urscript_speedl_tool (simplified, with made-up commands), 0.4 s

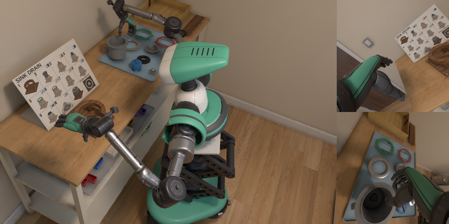R -170 1069 1672, -18 97 -17, 69 25 68, 55, tips 15 12 124, 21 82 126, 4 82 125, -12 83 122, -27 83 109. L -282 966 791, -29 94 18, 81 34 -48, 96, tips 15 12 123, 21 -106 124, 4 -106 125, -13 -107 122, -28 -104 102. Base. Camera 1235, 7 72 69, 100 -10 0

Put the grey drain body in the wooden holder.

right: speedl(in_tool([0.000, 0.024, 0.097, 0.00, 0.00, 0.00]), a=5)
right: rq_move(142)
right: set_thumb([-0.001, 0.008, 0.000])
right: set_index([0.000, -0.015, 0.000])
right: set_middle([0.000, -0.015, 0.000])
right: set_ring([0.000, -0.015, 0.000])
right: set_little([-0.001, -0.020, 0.000])
left: speedl(in_tool([0.000, 0.000, 0.000, 0.00, 0.00, 0.00]), a=5)
left: rq_move(0)
left: set_thumb([0.000, 0.000, 0.000])
left: set_index([0.000, 0.000, 0.000])
left: set_middle([0.000, 0.000, 0.000])
left: set_ring([0.000, 0.000, 0.000])
left: set_little([0.000, 0.000, 0.000])
set_base([0.000, 0.000, 0.000])
